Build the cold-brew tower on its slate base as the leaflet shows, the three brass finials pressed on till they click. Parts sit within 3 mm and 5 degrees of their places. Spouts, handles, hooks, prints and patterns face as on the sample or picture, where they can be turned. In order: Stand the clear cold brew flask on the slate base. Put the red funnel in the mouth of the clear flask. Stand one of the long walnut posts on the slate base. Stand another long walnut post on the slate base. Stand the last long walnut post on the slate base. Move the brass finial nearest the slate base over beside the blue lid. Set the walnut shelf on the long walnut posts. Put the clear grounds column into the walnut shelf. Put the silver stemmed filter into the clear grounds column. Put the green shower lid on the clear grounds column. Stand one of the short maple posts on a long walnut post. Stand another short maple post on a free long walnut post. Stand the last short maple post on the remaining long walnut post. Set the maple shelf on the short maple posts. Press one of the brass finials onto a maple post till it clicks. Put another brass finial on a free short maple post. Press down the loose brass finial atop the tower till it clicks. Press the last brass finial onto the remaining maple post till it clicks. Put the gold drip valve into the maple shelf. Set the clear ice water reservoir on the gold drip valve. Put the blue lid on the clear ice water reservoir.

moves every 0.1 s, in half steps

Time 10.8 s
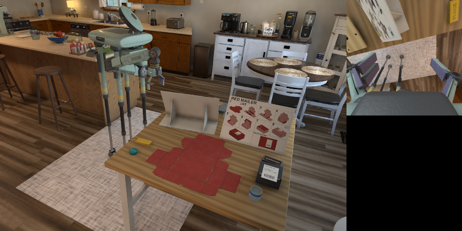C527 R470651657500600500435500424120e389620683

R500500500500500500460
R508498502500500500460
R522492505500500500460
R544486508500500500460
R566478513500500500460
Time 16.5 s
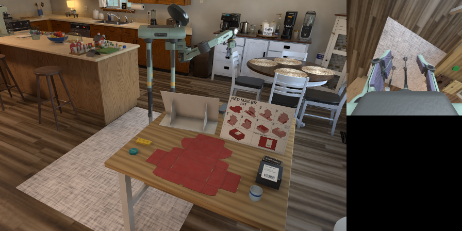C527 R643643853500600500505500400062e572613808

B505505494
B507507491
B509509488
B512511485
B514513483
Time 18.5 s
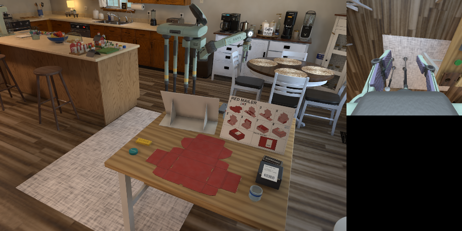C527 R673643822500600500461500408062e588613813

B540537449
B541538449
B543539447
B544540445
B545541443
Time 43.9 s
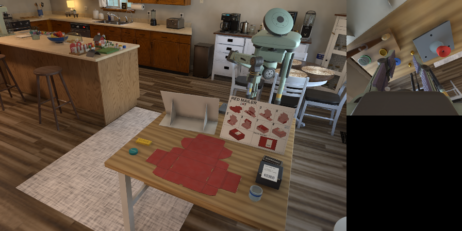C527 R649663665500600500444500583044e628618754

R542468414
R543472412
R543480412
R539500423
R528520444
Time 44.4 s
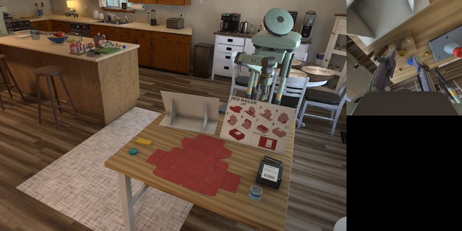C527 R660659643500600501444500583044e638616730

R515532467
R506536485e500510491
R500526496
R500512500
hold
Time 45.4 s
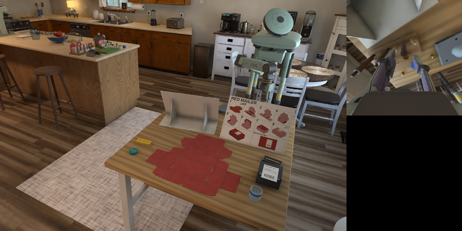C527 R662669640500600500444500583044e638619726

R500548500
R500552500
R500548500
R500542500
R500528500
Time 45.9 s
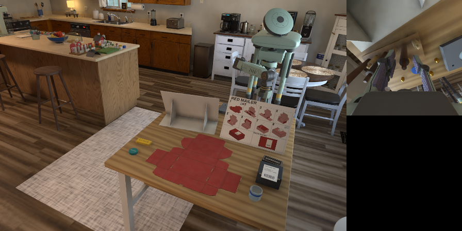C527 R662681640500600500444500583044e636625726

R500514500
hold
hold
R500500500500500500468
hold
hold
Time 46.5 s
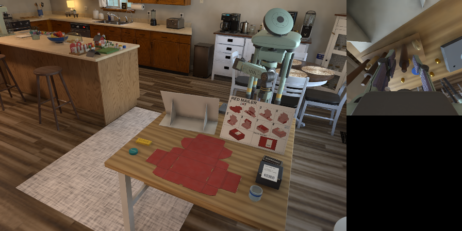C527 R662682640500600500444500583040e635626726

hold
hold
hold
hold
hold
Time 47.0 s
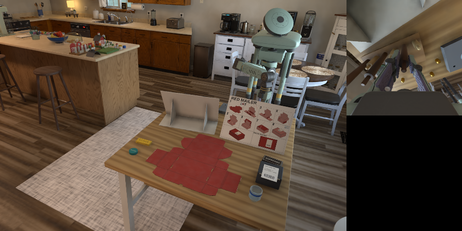C527 R662682640500600500444500583020e635626726

hold
R500500500500500500490
hold
hold
hold
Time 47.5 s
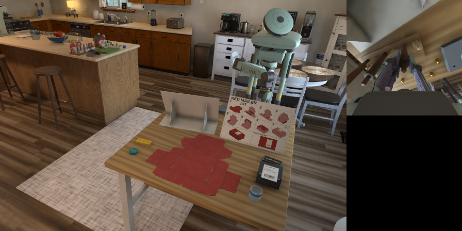C527 R662682640500600500444500583019e635626726

hold
R500484500
R501464503
R505446516
R511436533
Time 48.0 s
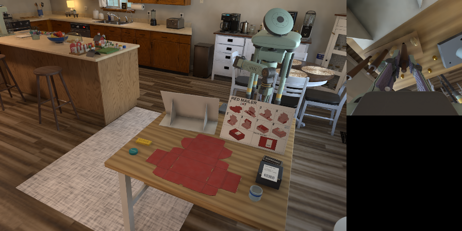C527 R663674642500600499444500583019e636623727

R521446562
R533462586
R537480600e476492566
R539488605e472510564
R539492605e477510565
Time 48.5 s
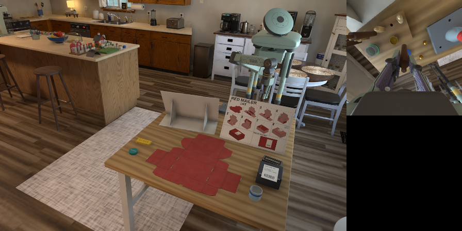C527 R672666667499600499444501583019e631618744

R537494604
R532494606
R523494605
R505492609
R485490608e494510604
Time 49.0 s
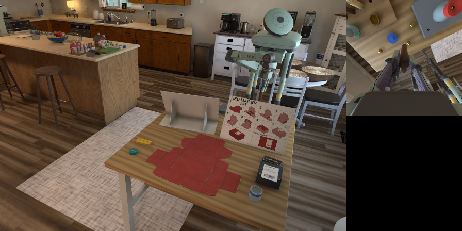C527 R677664696499600499444501583019e627619766

R458490598e501512616
R437490584e504526611
R415492565e510526603
R402494547e523506592
R396492533e527494576
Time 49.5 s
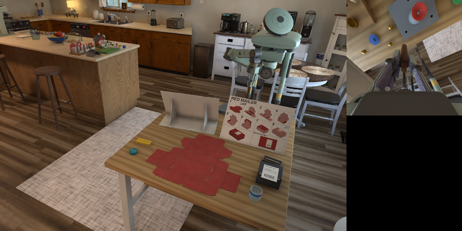C527 R657661714501600500444501583019e629624796

R392492524e520502552
R388496519e521492541
R386500518e517494532
R389510517e506510519
R397528515e504508514
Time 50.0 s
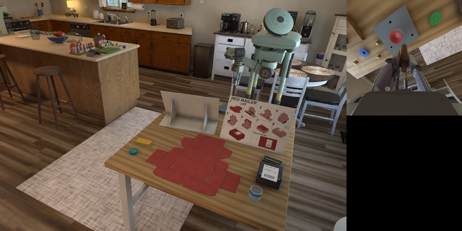C527 R628662720501600500444501583019e634624806

R409550512e506504514
R431566510e501516512
R460566506
R481554501
R493532501
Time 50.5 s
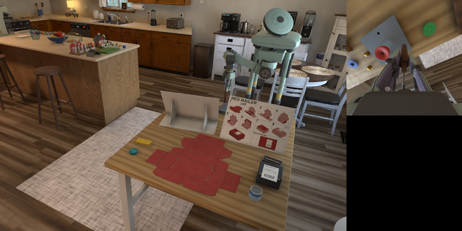C527 R615677722500600500444500583019e634629809

R500516500
R500506500
hold
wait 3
R502502501
R505502503
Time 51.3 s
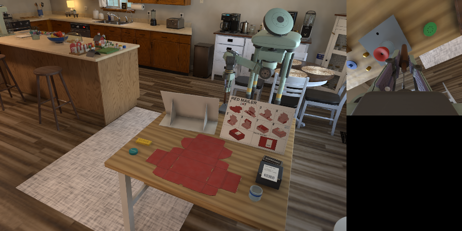C527 R615678722500600500444500583019e633630810

R509504505
R509504505
R507506504
R505506503
R504508502
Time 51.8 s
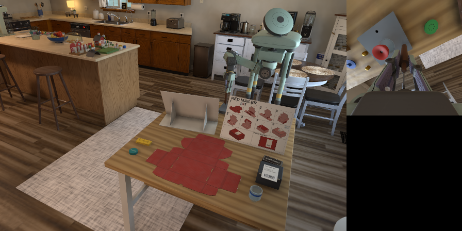C527 R617680723500600500444500583019e634631811

R502510501
R500512500
R500510500
R500510500
R500512500
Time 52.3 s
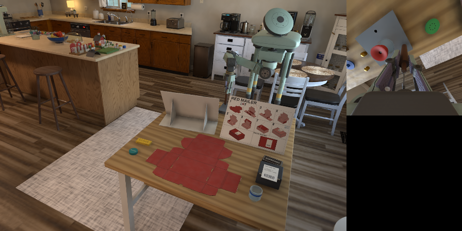C527 R617682723500600500444500583019e634632811

R499514502
R499516502
R500518500
R500520500
R500522500
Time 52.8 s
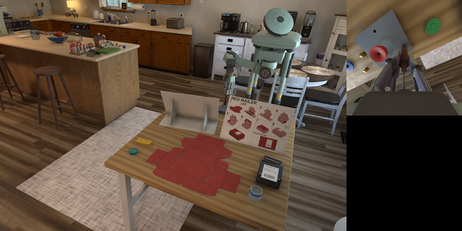C527 R617684723500600500444500583019e634633812

R500522500
R500500500
hold
hold
hold
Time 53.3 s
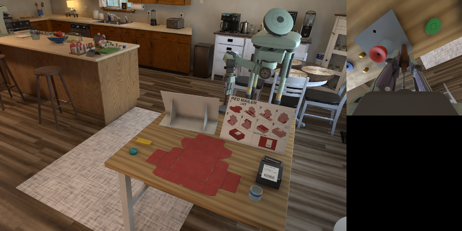C527 R617684723500600500444500583019e634633812

hold
hold
R500500500500500500514
hold
hold
hold
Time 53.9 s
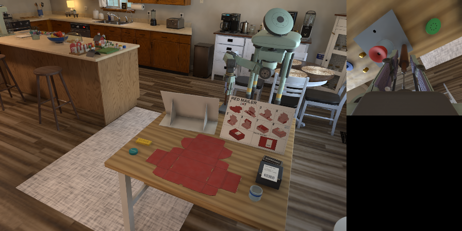C527 R617684723500600500444500583033e634633812

hold
hold
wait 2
R500486500
R500468500
R500442500
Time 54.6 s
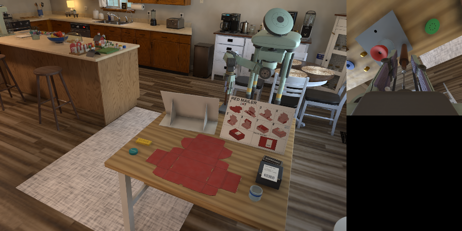C527 R617681723500600500444500583034e634632811

R501424498
R509420487
R520428472501500498510
R535446448
R549464426
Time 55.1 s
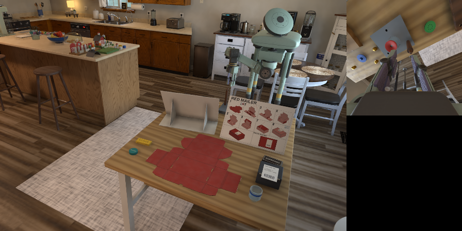C527 R621662717500600500444500583039e634622804

R557480415e486464424
R558490413e489466424
R560494414
R558496413
R559496411e483508405
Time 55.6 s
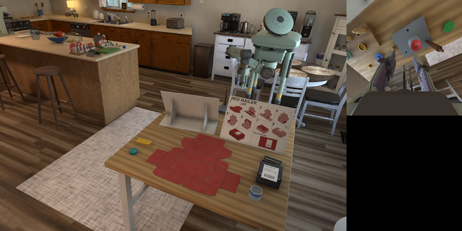C527 R637659693500600501444500583044e630614782

R561494412e487512402
R559496416
R558494413
R558494413
R559494411e514512398
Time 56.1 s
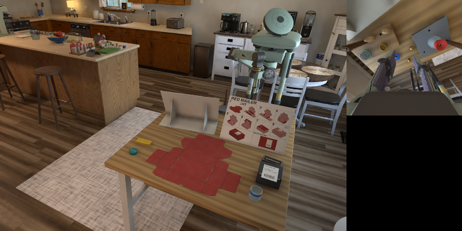C527 R653657669500600501444500583044e631613755

R557494415e517518400
R558496413e529506404
R557494415499502502500
R559494416
R558498413
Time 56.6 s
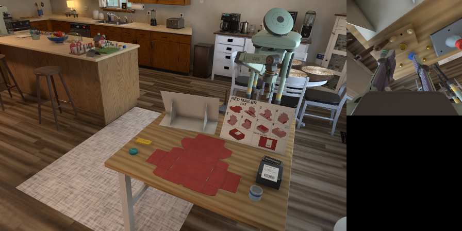C527 R669655645500600501445499584044e640615728

R557504415
R549520426
R539536441
R522544464
R509540484
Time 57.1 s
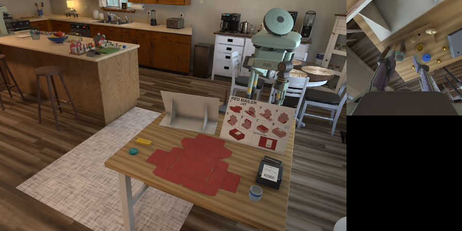C527 R681662628500600501445499583044e651619710

R499526497
R498512499
hold
R499502502
R499500502
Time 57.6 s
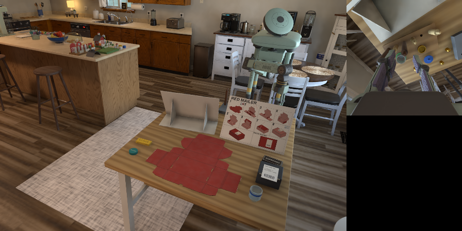C527 R681666627500600500445500583044e650620710

hold
hold
hold
R500510500
R498524499
R498538499
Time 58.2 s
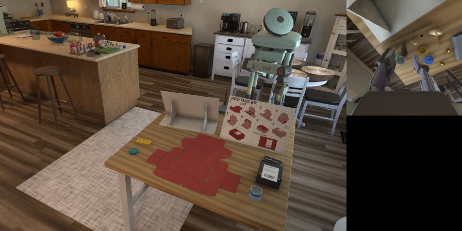C527 R681669627500600500445500584044e649621710

R498548499
R500550500
R500550500
R502540501
R500528500
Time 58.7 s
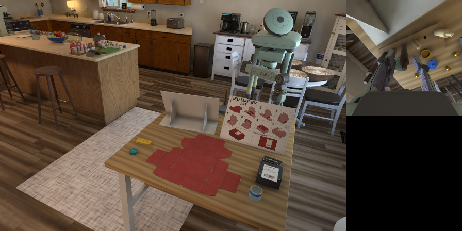C527 R681681627500600500445500584044e647627710

R500514500
hold
hold
R500498500500500500468
hold
hold
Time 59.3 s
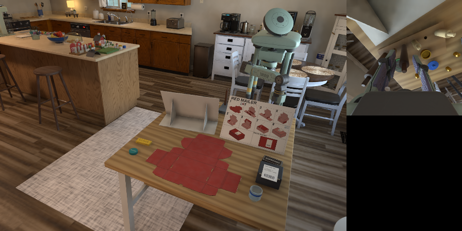C527 R681682627500600500445500584039e646628710

hold
hold
hold
hold
hold
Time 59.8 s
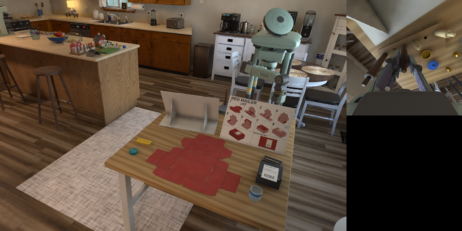C527 R681682627500600500445500584020e646628710

hold
hold
R500484500
R501466503
R503448515
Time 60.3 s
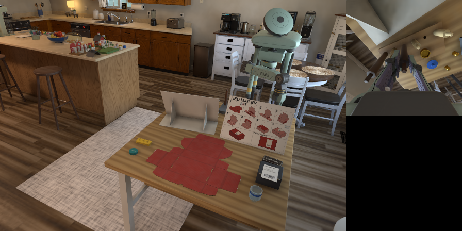C527 R681679627500600500445500583020e647626710

R504440531
R507448563
R511468590
R513486602
R513494607e461480577
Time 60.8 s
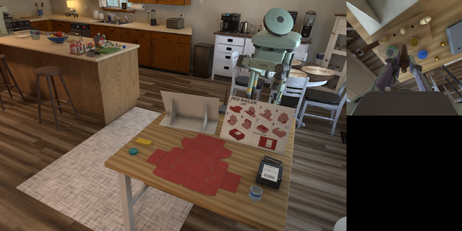C527 R684668646499600499445500583020e640619724

R509500609e464484580
R501500612e461504581
R484500610e458518586
R468500606
R453500595
